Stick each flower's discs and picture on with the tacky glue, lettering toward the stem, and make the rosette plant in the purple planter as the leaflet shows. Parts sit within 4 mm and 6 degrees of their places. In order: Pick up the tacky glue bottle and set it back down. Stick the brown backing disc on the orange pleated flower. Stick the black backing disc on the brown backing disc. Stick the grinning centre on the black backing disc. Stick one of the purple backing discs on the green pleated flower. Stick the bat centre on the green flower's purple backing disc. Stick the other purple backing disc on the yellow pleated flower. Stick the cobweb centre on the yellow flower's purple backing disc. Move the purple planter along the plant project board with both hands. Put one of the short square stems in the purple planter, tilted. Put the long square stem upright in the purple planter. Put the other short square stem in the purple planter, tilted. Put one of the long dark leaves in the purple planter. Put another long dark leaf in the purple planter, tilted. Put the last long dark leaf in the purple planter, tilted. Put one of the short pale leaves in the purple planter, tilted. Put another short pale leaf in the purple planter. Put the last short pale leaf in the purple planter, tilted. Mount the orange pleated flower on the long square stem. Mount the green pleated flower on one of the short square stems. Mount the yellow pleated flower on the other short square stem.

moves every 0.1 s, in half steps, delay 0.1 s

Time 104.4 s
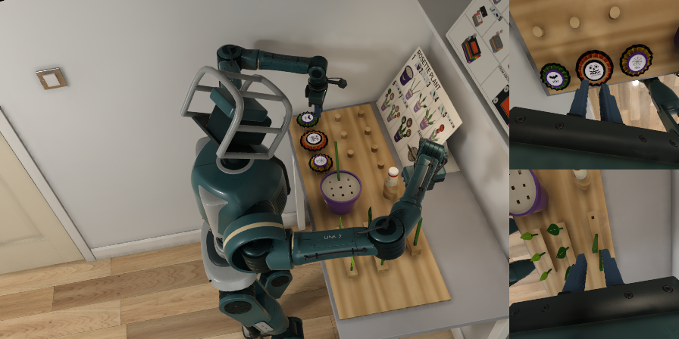C550 R589838500498599517599500515025e551784427 L523856610500600501472501404018e449793619

R504544507502502499500e503516505
R502554508
R501544506
R498528505
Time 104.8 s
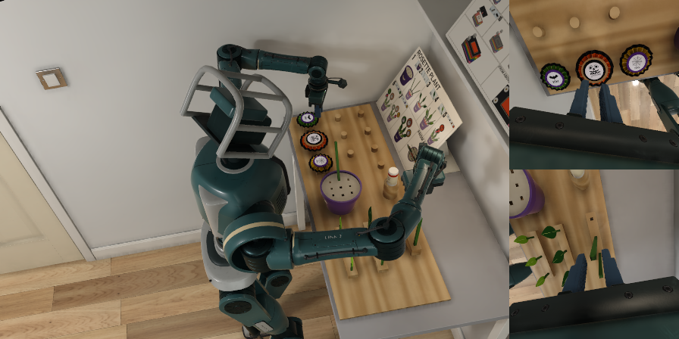C550 R589844501498598518599499514025e551786428 L523856610500600501472501404018e449793619

hold
R500500500
R499500498500500500475
hold
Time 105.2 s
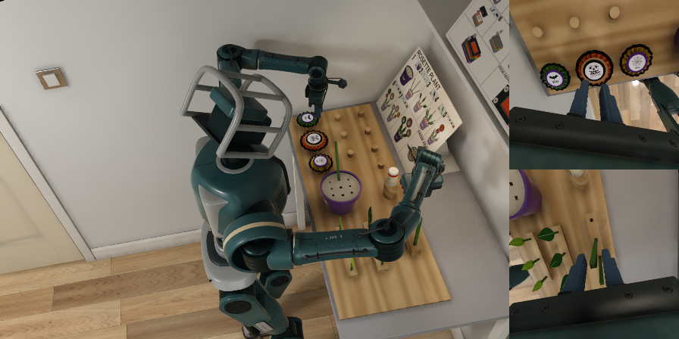C550 R589848502498598518599499514025e551788428 L523856610500600501472501404018e449793619

R500500500
hold
hold
hold
